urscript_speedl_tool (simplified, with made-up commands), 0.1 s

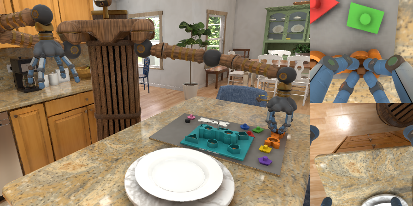R -478 191 988, 0 100 0, 100 0 -1, 195, tips 0 -110 179, 109 0 179, 0 109 179, -109 0 179. L 626 488 1023, 0 100 0, -13 0 99, 19, tips 0 19 179, 19 0 179, 0 -19 179, -19 0 179. Base. Camera 543, -1 31 95, 100 3 0

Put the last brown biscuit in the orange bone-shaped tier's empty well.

right: speedl(in_tool([0.000, 0.000, 0.000, 0.00, 0.00, 0.00]), a=5)
right: rq_move(0)
right: set_thumb([0.000, 0.000, 0.000])
right: set_index([0.000, 0.000, 0.000])
right: set_middle([0.000, 0.000, 0.000])
right: set_ring([0.000, 0.000, 0.000])
left: speedl(in_tool([0.000, -0.004, -0.004, 0.00, 0.00, 0.00]), a=5)
left: rq_move(250)
left: set_thumb([0.000, 0.032, 0.017])
left: set_index([0.045, 0.003, 0.025])
left: set_middle([0.002, -0.045, 0.025])
left: set_ring([-0.045, -0.003, 0.025])
set_base([0.000, 0.000, 0.00])
